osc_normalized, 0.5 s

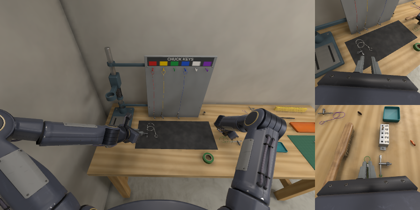R 568 -518 18, 12 -65 -75, -98 -18 0, 5. L 484 102 176, 57 -40 -72, -57 -82 0, 20. Base. Head 0 44. Camera 56 -1 791, 72 0 -69, 0 -100 0

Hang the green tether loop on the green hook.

[-0.067, -0.100, 0.524, -0.002, 0.002, 0.137, 1.00, 0.000, 0.000, 0.000, 0.000, 0.000, 0.000, 0.64, 0.000, 0.000, 0.000, 0.000, 0.000]
